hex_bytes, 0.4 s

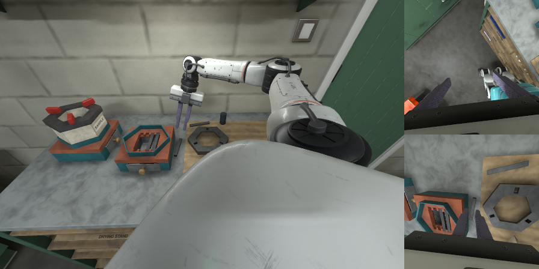R -94 426 543, -24 95 -18, 97 22 -11, 22. L -391 92 -228, 0 100 0, 47 0 88, 128. Base. Head -62 41. Camera 1347, 0 66 75, 100 0 0

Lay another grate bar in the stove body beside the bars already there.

83982B98D800800800D3F800800800800800800000800800800800800
